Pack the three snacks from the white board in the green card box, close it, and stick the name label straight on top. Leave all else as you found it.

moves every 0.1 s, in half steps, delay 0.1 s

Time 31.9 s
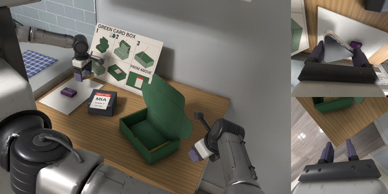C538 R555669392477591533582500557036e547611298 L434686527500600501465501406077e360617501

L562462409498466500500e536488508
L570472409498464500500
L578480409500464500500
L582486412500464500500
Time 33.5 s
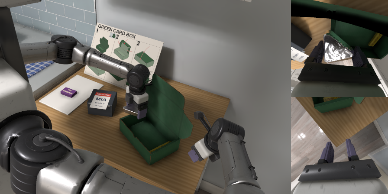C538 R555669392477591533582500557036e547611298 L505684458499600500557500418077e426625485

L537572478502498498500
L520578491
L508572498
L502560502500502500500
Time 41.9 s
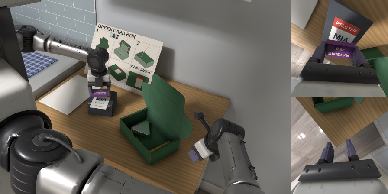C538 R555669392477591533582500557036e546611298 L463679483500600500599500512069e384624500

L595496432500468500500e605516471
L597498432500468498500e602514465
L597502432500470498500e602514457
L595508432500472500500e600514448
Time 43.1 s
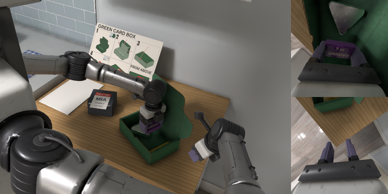C538 R555669392477591533582500557036e546611298 L520689441500600500582500557069e442634465

L506570498500500500500
L500558502e503520480
L498538502
L498522502502500500513
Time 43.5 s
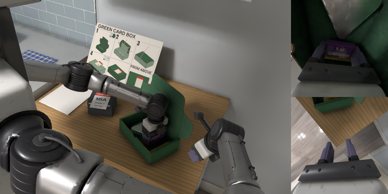C538 R555669392477591533582500557036e547611298 L522704440500600499582501557069e445640458

hold
hold
hold
hold
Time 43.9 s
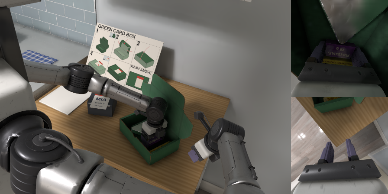C538 R555669392477591533582500557036e547611298 L522707440500600500582500557078e445641457

hold
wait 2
R499494512502500502500 L500488500
R501486528504500502500 L500474500
R502474552506500502500 L502452502
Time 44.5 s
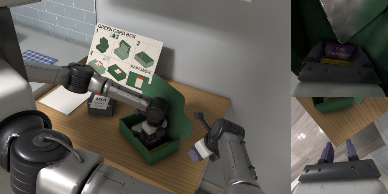C538 R555668392476591534582500557036e547611299 L522706440499600500582500557082e445640457

R503464570506500504500 L500436504500504498460
R502456584508500506500 L496424506500514498460
R502456588508500506500 L492424508502526496460e490458540
R503462576508500504500 L485432511504540494460
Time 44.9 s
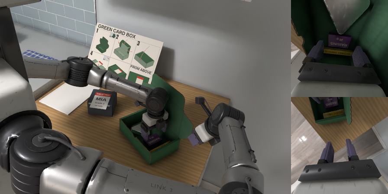C538 R556661406473589538582501557036e549611310 L522693440501600501584499554078e444635463

R501472556 L481442515506552492467
R501484532 L477452515506562490500
R499492514502500500500 L477456517506568490500
R500498504 L475458519506570490500e468468543
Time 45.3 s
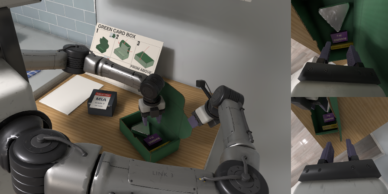C538 R556655419471587541582500557036e551611321 L518680443508600503598492519042e439628473

L477456519508570490500e464466542
L477458521509570488500e462470540
L479462523506570490500e462474536
L483464529506570490500e460474534
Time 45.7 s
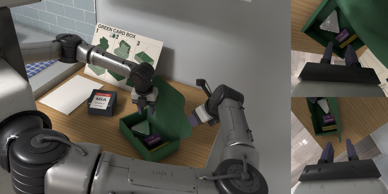C538 R556654420471586541582500557036e551611321 L513670447518598503593484467036e431621482

L486466533507570488500e461476532
L486468537509570488500
R500500500 L488470542508570490500
L488472542508570490500
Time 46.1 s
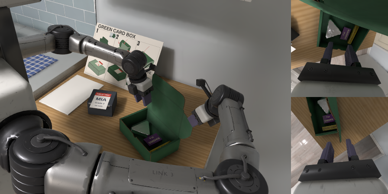C538 R556655420471586541582500557036e551611321 L510663455526597497562481424036e423616489

L488470542507572488500
L488470540507572488500
L488472542509570488500
L488472542509570488500
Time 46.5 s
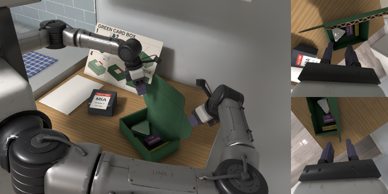C538 R556654420471586541582500557036e551611321 L507656463529595487513483402036e415613493

L488472542509570488500e479484511
L490474540509570488500
L494482542508570490500
L502494542508568490500
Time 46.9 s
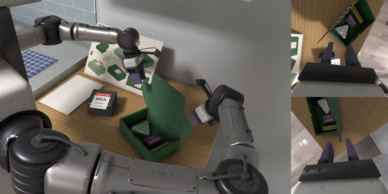C538 R556654420471586541582500557036e551611321 L505650472528593477461490408036e411611496

L510504542506562490500
L516514545506550492500
L518520541504536494500
L517518531502520496500
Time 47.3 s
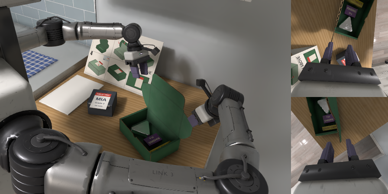C538 R556655420471586541582500557036e551611321 L506651482523593470424497435036e414612494

L513514523502508498500
L507506512
L504502506
hold
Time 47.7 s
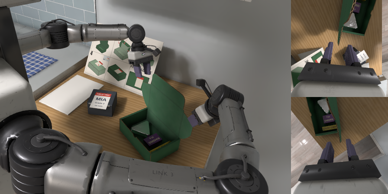C538 R556654420471586541582500557036e551611321 L509654487521593469418499442036e418613492

L500500500500502500500
L500500500
hold
R500502500 L502502500
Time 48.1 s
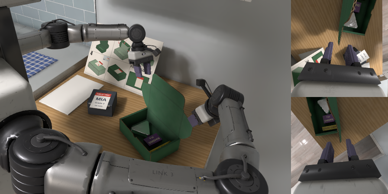C538 R556654420471586541582500557036e551611321 L509654487521593469418500443036e418613492

R496512506 L504514494
R491526512 L507528488
R487540517 L511542484
R485546519500502500500 L513548483e508516490
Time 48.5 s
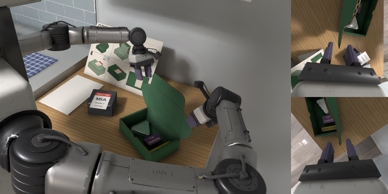C538 R555658421471586541582500557036e551612322 L510658486521593469418500443036e419615491

R487538517 L511542484
R491526512e499504512 L506528490
R496512506 L504514496
hold
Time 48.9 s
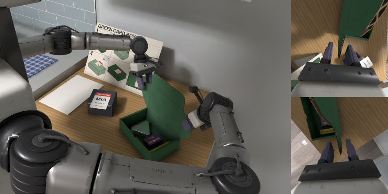C538 R552666424471586541582500557036e550615326 L512666483521593469418499443036e421618489

hold
R500500500500500500464 L498500500500500500464
hold
hold
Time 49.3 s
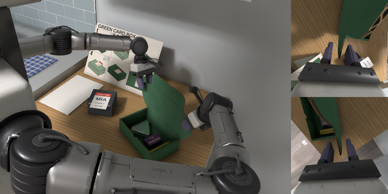C538 R552666425471586541582500557036e550615326 L512666483521593469418499443036e421619489

hold
hold
hold
hold
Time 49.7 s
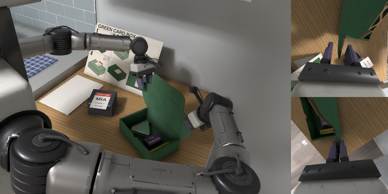C538 R552666425471586541582500557003e550615326 L512666483521593469418499443036e421619489

hold
hold
hold
hold
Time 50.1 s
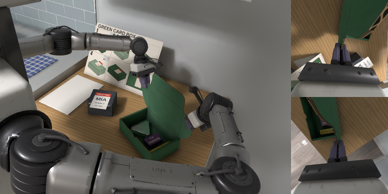C538 R552666425471586541582500557002e550615326 L512666483521593469418499443003e421619489

hold
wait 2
R498500500500508500500 L498500500500492500500
R496500498500518500500 L496500498500480500500
R490500496500532500500 L492500492500466500500
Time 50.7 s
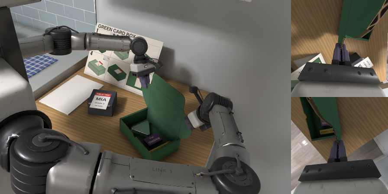C538 R552666425472586542584500555002e550615326 L512666483522593470419500441002e421619489

R486500493498546500500 L491500488500456500500
R484500495498554502500 L491500486500448502500
R484500497498556502500 L491500486498444502500
R482500499498558502500 L493500484498440502500
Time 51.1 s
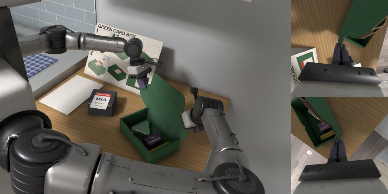C538 R550666423489587549598501521002e550614320 L510666480531593480446500416002e413619493

R482500499498560502500 L495500482500440502500
R482500501498560502500 L497500482500442502500e496490504
R482500505498558502500 L499500482500442502500e504490500
R484500509496558502500 L501500484498442504500e510494496
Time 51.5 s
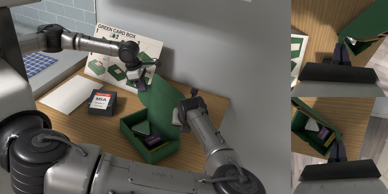C538 R546666423508587549598501483002e550614320 L509666477536593493482500402002e412618494

R484500509496558502500 L503500482498442502500
R485500511498558502500e500504544 L505500482500442502500
R485500511498558502500 L507500482500442502500
R487500513496556500500 L509500484500444502500
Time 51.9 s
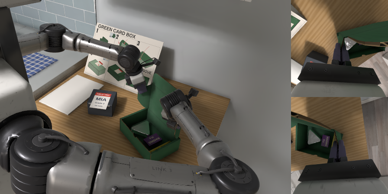C538 R543665425527587540582501442002e550615328 L509666473535593509525499403002e415617493

R489500514498554500500 L509500484500446502500
R489502512500546500500 L507502486500454500500
R492502508500534498500 L503502488502466496500
R490504502504522494500 L496504490504480492500
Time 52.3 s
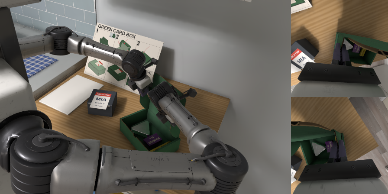C538 R540665428541588526553500415002e549618339 L511665470528594522561500421002e422619489

R488506495509512488500 L492506490509488488500e492502504
R482510489513506483500 L485510487513494481500e482506509
R479514485517502477500 L479514485517498477500
R475518483519500473500 L475518483519498473500
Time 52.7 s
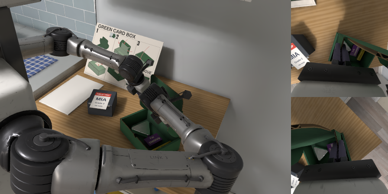C538 R538666427551582526544502410002e548621341 L509667468534589531569499428002e421620489

R473520483521500471500e492528498 L475522483519498469500
R475524483521500471500e490530502 L475526483521500469500
R477524485521500471500e490530504 L477526485521500469500
R477526485521500471500 L479530485521500469500
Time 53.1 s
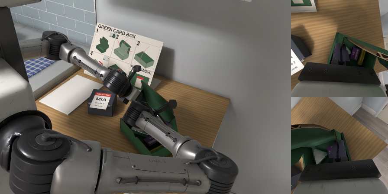C538 R532671423568563538544506411002e547627340 L504671464552573544569495427002e414626491

R479528485521502471500 L481530485521500469500
R483530487519500471500 L481532487521500471500
R484528489517500475500 L484530489519500475500e486538489
R488520493513500481500 L488522491513500481500e492526492
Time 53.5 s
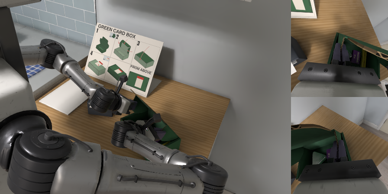C538 R528676421580539546546510412002e543635341 L500676461567551554567491426002e409636489

R492512496509500488500 L492516494509500488520
R496506498 L496510496504500494500
hold
hold
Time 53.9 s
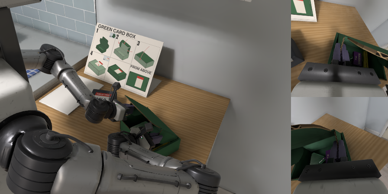C538 R526680419584526548547511413002e541640342 L498680460572539557566489425002e408640488

R500500500500500500500 L502500500
hold
hold
hold
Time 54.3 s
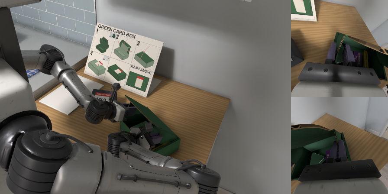C538 R526679419583526548547511413002e541640342 L498680460572539557566489425022e408640488

L492494494
L481488485500500500518
L467480471500502502500
L460472458504504502500e496494504
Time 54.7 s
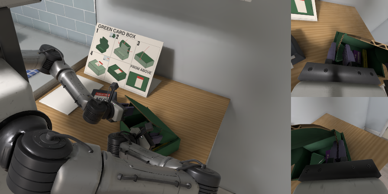C538 R526679419583527549547511413002e541640342 L495678458572539557566489425022e407640488

L464466452512512509500e506480508
L474464453519524515500e514468511
L488464455529536521500e519454513
L496466458537544528500e525440513
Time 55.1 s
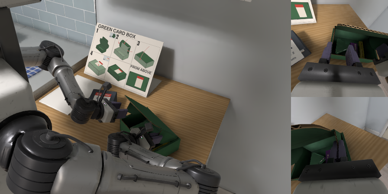C538 R526680419583526549547511413002e541640342 L488671448576539552555502417040e408637490

L500468460541548530500e529426513
L500468460541550530500
L500468460541550532500
L500470460541548532500e534414502
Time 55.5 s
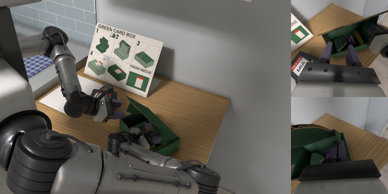C538 R526680419583526548547511413002e541639342 L488664439583544535519538409040e414622492

L504470464541548530500e536404496
L507472470539548530500e534398492
L517472477541550532500e531390483
L527474485539548532500e529386475
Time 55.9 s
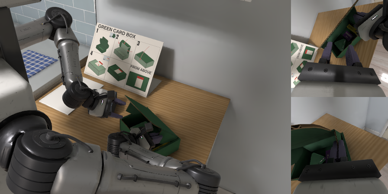C538 R526680419583526548547511413002e541640342 L489658432582554520476563426040e421602491

L534474494535542528500e528392467
L538474498529536521500e522404467
L532478497519526515500
L522484499510514508500
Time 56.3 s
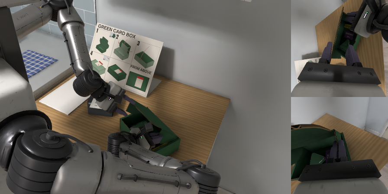C538 R526680419583526548547511413002e541640342 L497652430576565511446571455040e427579485

L512490501504504504500
L506496500
L502498500500500500500
L500500500
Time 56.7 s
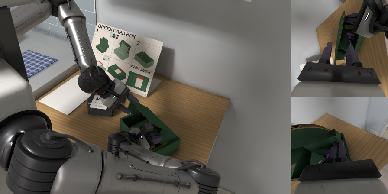C538 R526680419583526549547511413002e541640342 L499650430574567510442571459040e428574482

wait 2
L510508502500502500500
L522518503
L534528506
L540532506
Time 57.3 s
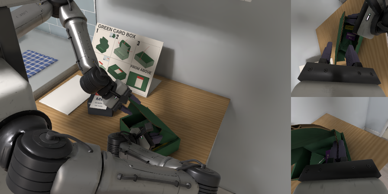C538 R526680419583526548547511413002e541640342 L501652430574567509442571460040e429575482

L534528506
L522520503500500500460
hold
L502502500
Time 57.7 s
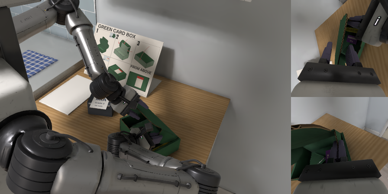C538 R526680419583526548547511413002e541640342 L508658431574567509442570460040e433581481

L500500500
hold
hold
hold
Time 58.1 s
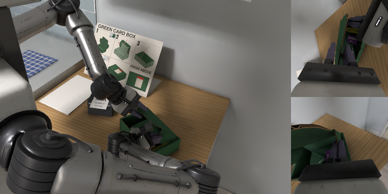C538 R526680419583526548547511413002e541640342 L509658431574567509442571460020e433581480

hold
hold
hold
R500502500500500500522
hold
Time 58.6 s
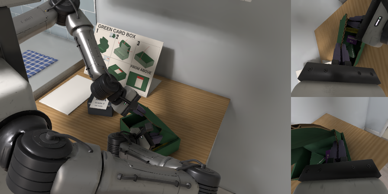C538 R526679419583527548547511413002e541639342 L508658431574567509442570459002e433581481

hold
hold
hold
hold
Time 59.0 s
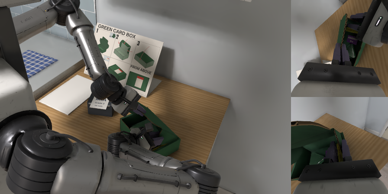C538 R526680419583527548547511413021e541640342 L509658431574567509442571460002e433581481

R498498500
R488496495
R479492487e500500504
R469490475494496504500e504494496
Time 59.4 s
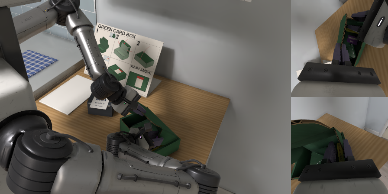C538 R525679419583527548547511413024e541640342 L509658431574566509442571460002e433581481

R472488465488492509500e509488480
R492492456475486517500e522468451
R516498455463478524500e531442429
R536502454455472532500e534420411
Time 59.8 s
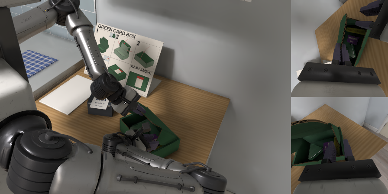C538 R521677411576541550554504416024e543636337 L508658432574566509442571460002e433581481

R546506452448470536500e528410405
R550504456448470536500e520410413
R549502468448470536500e513416437
R551500488448470538500e509424474
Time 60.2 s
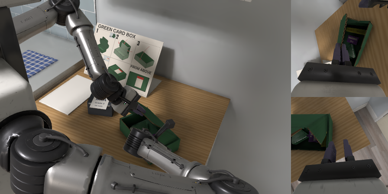C538 R531678401551575543572491431024e549619319 L508658431574566510442571460002e433581481

R552496506448470538540
R551494518448468536540
R551494526448468536540
R553492532452468536540
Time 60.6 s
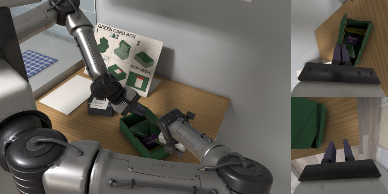C538 R542678403520596517588490453026e551605319 L508658431574566510442571460002e433581480

R550492538459466532540
R548496556477460525540
R545504576499454516540
R540512594520448511536
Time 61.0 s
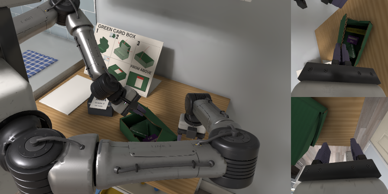C538 R553676413497600497598502480062e551602336 L508658431574566510442571460002e433581480

R533518608532446507500e485534563
R517524613538446506500e481540563 L500502500502502498500
R497528612540446504500e477550561 L500504500504502494500
R477536607540448504500e473558563 L498504500509500488500
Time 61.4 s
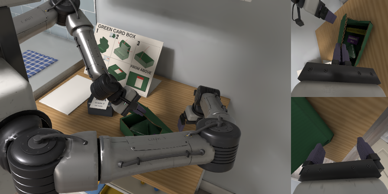C538 R559680436488598517597508521094e548609351 L509658431575565510443572460002e433581481

R465540603538450504500 L498506500513500483500
R464548584530460503500 L498508500515500479500e508532500
R469552563522474503500 L498508500517500475500e512536497
R476548533512486501500 L498508498517500475500
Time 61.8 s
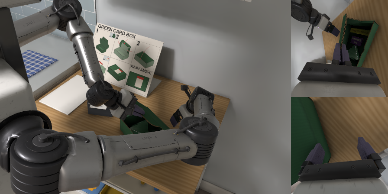C538 R552689456476591534585502553094e541622365 L508659431583554515453582467002e434587481

R482540509 L498506496517500477500
R488524495 L500502498513500483500
R492510494 L500500500509500486500
R496504496 L502500502
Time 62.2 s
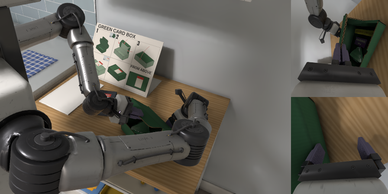C538 R549695459475590536583500556094e537628369 L507661431590540519465590476002e436594481

hold
L500500500502498498500
hold
hold
